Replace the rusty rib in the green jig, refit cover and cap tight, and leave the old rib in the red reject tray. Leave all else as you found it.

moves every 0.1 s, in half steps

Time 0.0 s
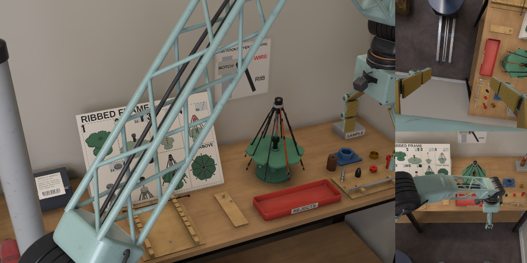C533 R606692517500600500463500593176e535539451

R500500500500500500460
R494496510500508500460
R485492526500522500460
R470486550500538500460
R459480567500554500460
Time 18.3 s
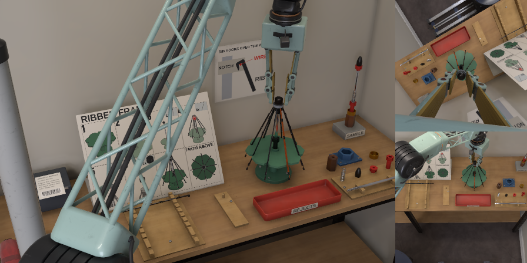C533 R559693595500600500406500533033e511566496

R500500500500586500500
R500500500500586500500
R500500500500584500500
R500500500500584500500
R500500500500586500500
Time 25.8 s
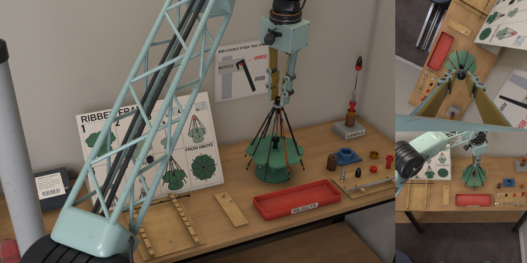C533 R559693595500600500441500581033e511566496

R500500500500584500500
R500500500500584500500
R502500499500586500500
R500500500500586500500
R500500500500586500500
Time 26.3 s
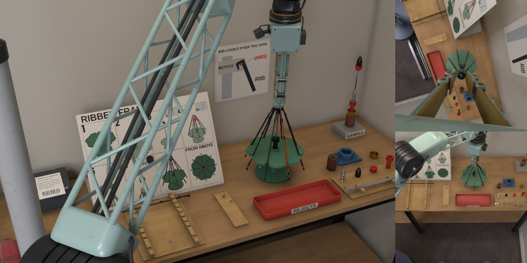C533 R559693595500600500514500599033e511566496

R500500500500584500500
R500500500500584500500
R500500500500574500467
R500498500500544500500
hold
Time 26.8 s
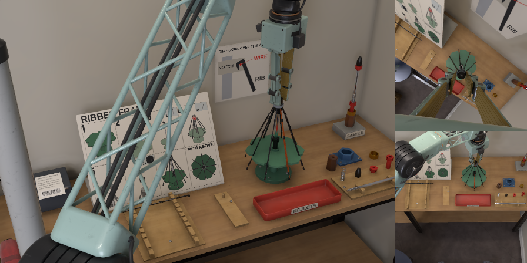C533 R559693595500600500566500575026e511566496

hold
hold
R498500501500500500500
hold
hold
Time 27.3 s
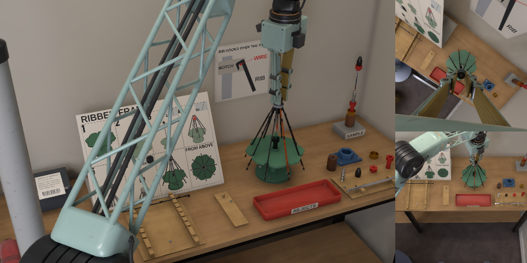C533 R559693595500600500566500575024e511566496

R500500500500466500500
R500500500500432500500
R500500500500414500500
R500500500500414500500
R499500498500414500500
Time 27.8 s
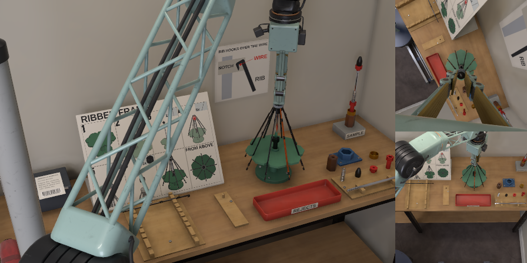C533 R559693595500600500510500600024e511566496

R499500498500414500500
R499500498500416500500
R499500498500416500500
R499500498500414500500
R499500498500414500500
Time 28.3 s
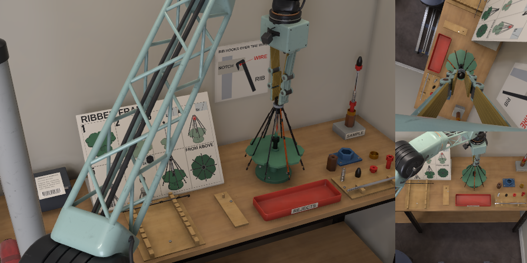C533 R559693596500600500444500583024e511566496

R499500498500414500500
R498500496498414501500
R498500496498414501500
R500500496498416501500
R500500496500416500500
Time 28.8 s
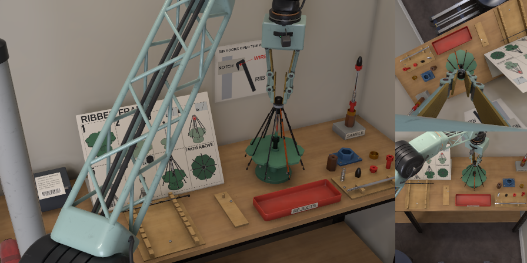C533 R559693596500600500401500513024e511566496

R500500496498414501500
R500500496498414501500
R501500497498416501500
R501500497500416500500
R501500497500416500500
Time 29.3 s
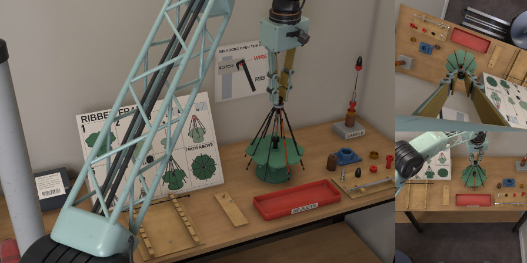C533 R559693596500600501420500440024e511566496

R503500496500414500500
R503500496497414499500
R503500496499414498500
R503500496500414500500
R504500498500414500500
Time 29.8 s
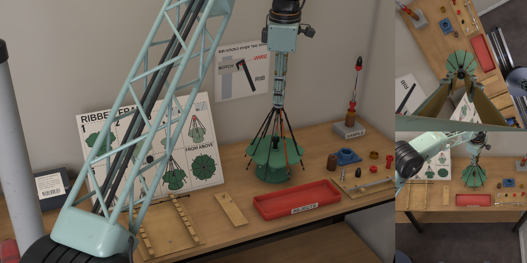C533 R559693595500600501485500401024e511566496

R504500498499416498500
R504500498499416498500
R502500499500416500500
R502500499500414500500
R502498499500414500500
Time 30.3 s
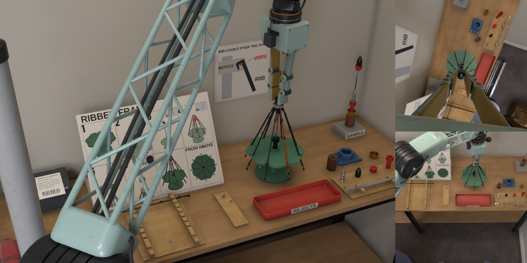C533 R559693595500600500558500419024e511566496

R502496499500428500500
R503498501500458500500
hold
hold
hold
R500480500
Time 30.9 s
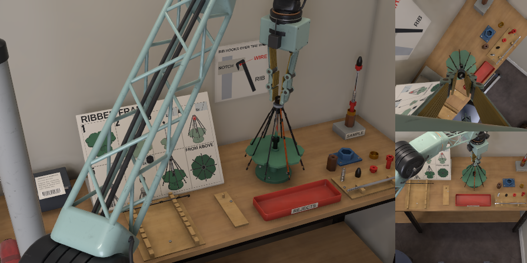C533 R559693595499600500577500437024e512566496

R498462496499504498500
R490456481499516498500
R479472461500530500500
R464492437500546500500
R456504422500558500500
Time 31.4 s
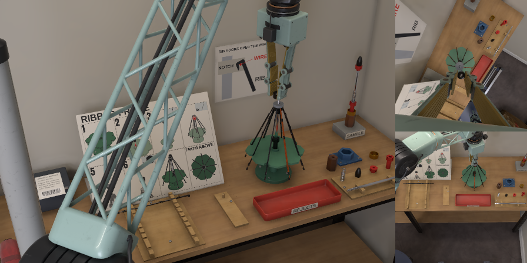C533 R555686588500600501563500423024e508556489

R453520416498564501500
R454532418496566502500
R458544425496568505500
R461554430497568504500
R465566435496566502500
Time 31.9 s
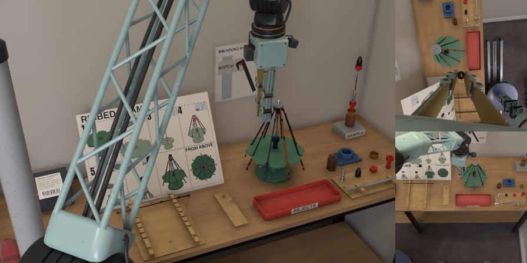C533 R543695568501600501509501400024e502543479

R465576439496566502500
R466580441498566501500
R466582441498568501500
R469582442498568501500
R469582442498568501500
